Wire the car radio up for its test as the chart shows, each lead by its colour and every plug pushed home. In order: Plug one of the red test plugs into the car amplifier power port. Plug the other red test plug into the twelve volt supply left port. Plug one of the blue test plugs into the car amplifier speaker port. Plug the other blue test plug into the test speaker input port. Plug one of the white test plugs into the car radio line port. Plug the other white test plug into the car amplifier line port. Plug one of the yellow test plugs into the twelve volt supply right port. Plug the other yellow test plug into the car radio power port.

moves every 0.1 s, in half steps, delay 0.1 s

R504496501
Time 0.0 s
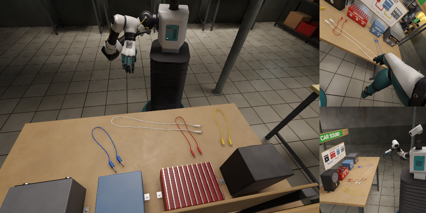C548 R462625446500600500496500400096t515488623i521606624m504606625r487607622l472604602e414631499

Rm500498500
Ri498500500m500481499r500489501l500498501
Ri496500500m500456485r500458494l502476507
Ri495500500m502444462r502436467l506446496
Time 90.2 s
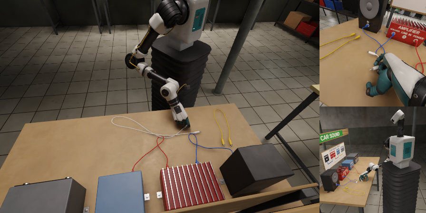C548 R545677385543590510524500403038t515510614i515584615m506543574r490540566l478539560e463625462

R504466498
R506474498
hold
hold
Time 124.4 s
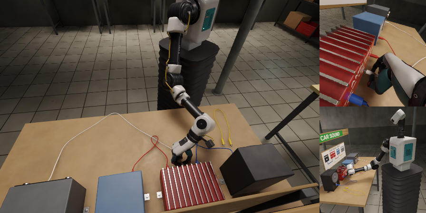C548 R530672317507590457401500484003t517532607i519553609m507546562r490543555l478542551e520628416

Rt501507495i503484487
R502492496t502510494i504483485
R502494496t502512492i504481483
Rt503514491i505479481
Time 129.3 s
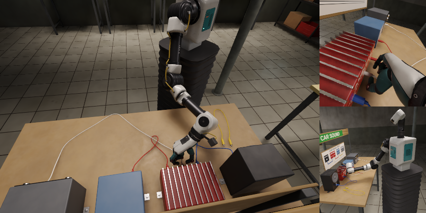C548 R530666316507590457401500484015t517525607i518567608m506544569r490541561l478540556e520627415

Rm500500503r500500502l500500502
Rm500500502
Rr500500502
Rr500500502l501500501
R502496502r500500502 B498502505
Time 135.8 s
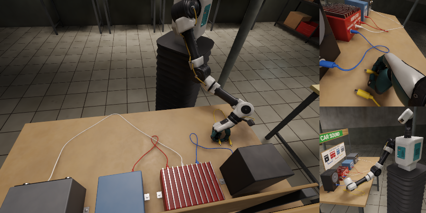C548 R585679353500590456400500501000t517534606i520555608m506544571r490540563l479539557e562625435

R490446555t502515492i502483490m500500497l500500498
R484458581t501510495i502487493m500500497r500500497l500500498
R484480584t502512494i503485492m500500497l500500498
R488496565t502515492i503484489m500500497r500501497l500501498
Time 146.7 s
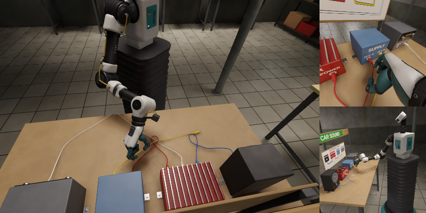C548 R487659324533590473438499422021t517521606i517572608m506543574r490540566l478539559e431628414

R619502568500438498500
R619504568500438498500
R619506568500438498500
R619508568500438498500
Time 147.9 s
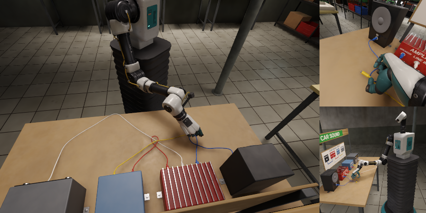C548 R553669363536590525559499419021t517521606i517572608m506543574r490540566l478539559e466635430

R503508505500494498500
hold
hold
R500498502
hold
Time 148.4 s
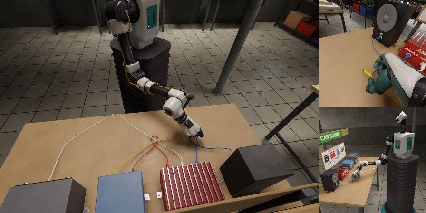C548 R554671364535590527563499422021t517521606i517572608m506543574r490540566l478539559e467634429

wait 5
R498496502
hold
hold
hold
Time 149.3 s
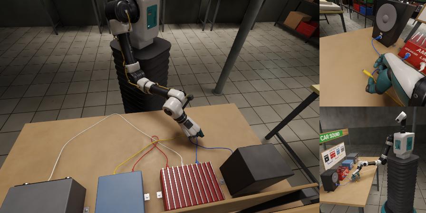C548 R553672364535590527563499422021t517521606i517572608m506543574r490540566l478539559e467634429

R511516508t500504501i501495500
R520534511502500502500
R518538511t500504500i501495500
R507530505t500503500i500495500
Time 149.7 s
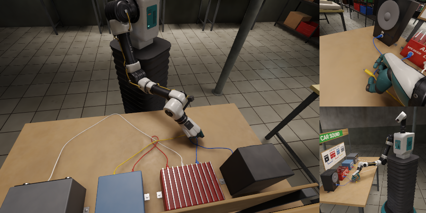C548 R555675365534590528563500422017t517524607i517568608m506543574r490540566l478539559e469634429

R500520502i500495500
R498510502t500497500i501495500
Ri501495500
R499502504i500495500
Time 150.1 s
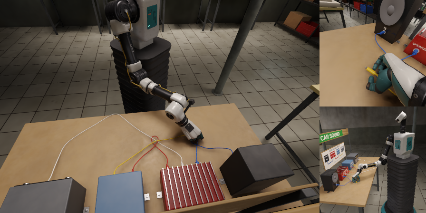C548 R556680365534590528563501422012t518526606i518563608m506543574r490540566l478539559e470634430

Ri500495500
Ri500495500
Ri500495500
Ri500495500
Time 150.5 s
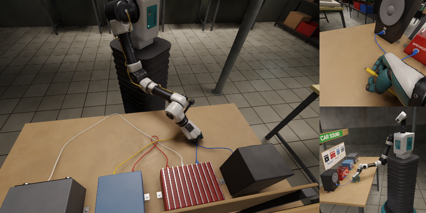C548 R556680365534590528563500422011t517524606i518557608m506543574r490540566l478539559e470634430

Ri500495500
Rt499502500i500499499
Rt500506499i501496497m500501498r500500498l501501498
Rt500510497i501493495m500500497r500500497
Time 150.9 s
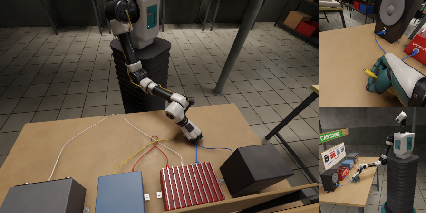C548 R556680365534590528563500422009t517524606i519552608m506543574r490540566l478539559e470634430

Rt500509498m500500497l501500497
Rt500508498i501492496m500500497r500500497l500500498
Rm500500497r500500497l500500498
Ri501490495m500500497l500500498
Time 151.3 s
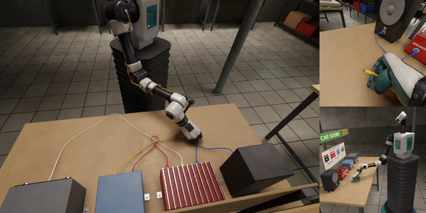C548 R556680365534590528562501422002t518532606i520553608m506543570r490540563l479539557e470634430

Rt500505496i496489493m500500497r500500497l501501498
Rm500500497l501501498
hold
R500498502t501506495i500486491m500501497r500501498l500500498
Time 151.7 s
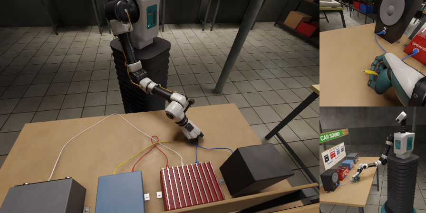C548 R556680365534590528562500422000t518533606i521554609m507543566r490540559l479540554e470634430

R500482502t502513491i503480485m500501498l500501498
R498462502500502500500t503517489i504477482
R487446496507514505500t501513492i503480486m500501499r499501498l500501499
R465446490514526510500t501508495i503485490m500501498l499501498
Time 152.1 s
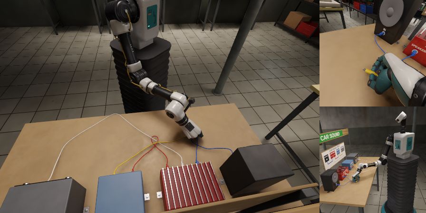C548 R556677365534590528562501422000t518534606i519554609m507544564r490541558l479541552e470634430

R429460478522540516500t500506495i503487491
R396480469525548518500t500508494i503485489r500502499l500500499
R373494459523552520500t500511492i504483487
R367500458519552517500t501513491i505481485
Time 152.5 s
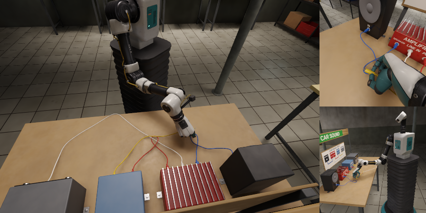C548 R543670361533589531539517410001t518534606i519554609m507545562r490542556l478542550e463635427

R369504458515550517500t501515490i505479484m500500501
R369506460514550516500t501517488i505478481
R369504458510548516500
R371502459508548513500t500513491i504480485
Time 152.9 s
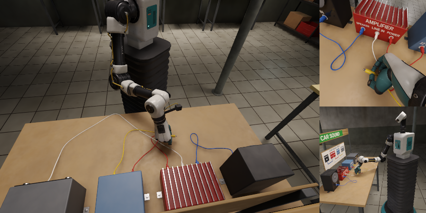C548 R515671351534589530501531405001t518534606i519554609m507545562r490543555l478542550e444633420

R373500459504548513500t499508494i503484489m500500498r500501499
R371500459502548512500t499504496i502487492m500500499
R371496459500546512500
R371494457498546512500
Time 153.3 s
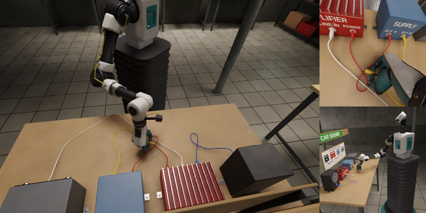C548 R488672342535591521466533412001t517534607i519554609m507545561r490544555l478542550e423624413

R373492457494548511500m500500501r500499501
R373490457492548511500
R374486455490546511500
R376484455488546512500
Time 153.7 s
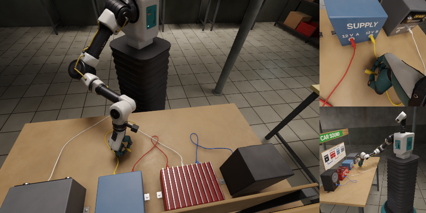C548 R461671332533594506436527428001t517533607i520554609m507545562r490543556l478542550e405607405

R374482453484548512500
R376480451482550511500
R375478447478550511500
R383480444474550510500t499506494i502486490l500500501
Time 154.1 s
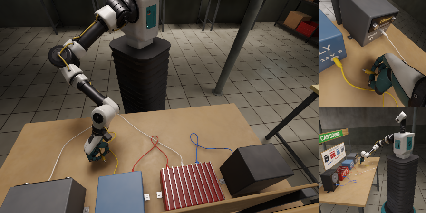C548 R435668321524596486414515451002t517533607i520554609m507545562r490543556l478542550e397588399

R398486441472550510500t499505495i502487491
R420498442472546510500t499507494i502485489
R459520451479532507500t500509493i504483488
R494536463489516504500t500511492i504481486l501500500
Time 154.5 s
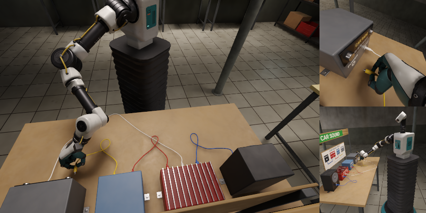C548 R412666307509592463402503482001t517534607i519554609m507545562r490543556l478542551e400595400

R509530479495506503500t501514490i505480484
R511512494t501516489i505478482
Rt501515489
Rt500511492i504482486m500500499r500501499l500500499
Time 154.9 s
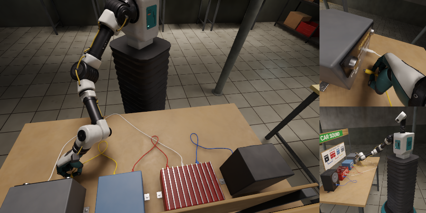C548 R411672301505590458401500489001t517534607i519554609m507545562r490543556l478542551e412608401

Rt499506495i503486490l500501499
Rt499504495i503487491
hold
Rm500500501l500499501
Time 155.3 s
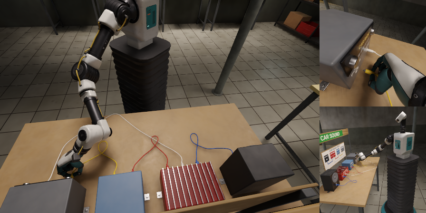C548 R411672301505590457401500489001t516533607i519554609m507545562r490544555l478543550e413609401

hold
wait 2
R504496503
hold
hold
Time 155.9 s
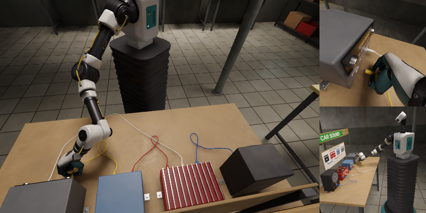C548 R412672301505590457401500489002t516533606i519554609m507545562r490544555l478542551e413609401

hold
R507496493498498500500
R510496486
R511496484
R508496487
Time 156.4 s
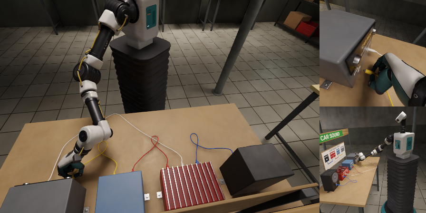C548 R413672299505590457401500488002t516533606i519554609m507545562r490544555l478542551e415610400

R504496490
R501496494
R501494494
R503494494
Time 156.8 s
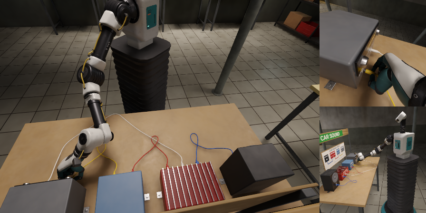C548 R413672297505590457401500488002t516533606i519554609m507545562r490544555l478542551e419611399

R505492495t499506495i503486490r500499500l501500500
R505492493t499508494i503484488
R505492493t500510493i504482487
Rt501512492i504480485
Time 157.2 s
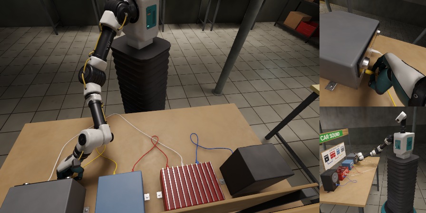C548 R413672296505590457401500489001t515534606i519554609m507545562r490543555l478542551e421611398

Rt502514490i505478483
Rt502516489i505477481
hold
hold
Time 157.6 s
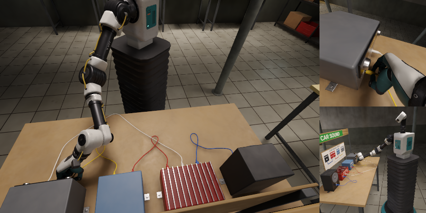C548 R413671296505590457401500489001t514534606i519554609m507545562r490543555l478542551e422611398

R507492493
R510490489500498500500
R512490488
R512492486
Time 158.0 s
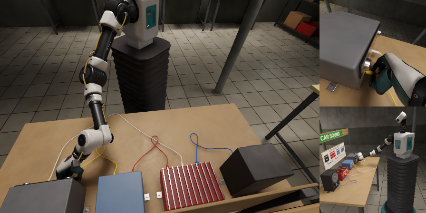C548 R413671295505590457401500489000t514534606i519554609m507545562r490543555l478542551e423611397

R512492486
hold
R514490488
R514492490
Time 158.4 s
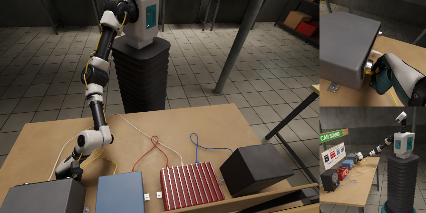C548 R413671294505590457401500489000t513535606i519554609m507545562r490543555l478542551e425611396

R511494492
hold
R510492489
R510492491
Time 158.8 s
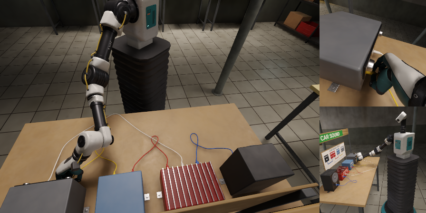C548 R414671294505590457401500489000t513535606i519554609m507545562r490543555l478542551e426611396

R507492497
R506492503
R505494507
R505494507
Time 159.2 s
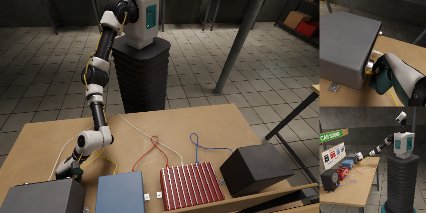C548 R414671294505590457401500488000t514535606i519554609m507545562r490543555l478542551e424611397

R505494507
hold
hold
R503492505t503513493i504481487
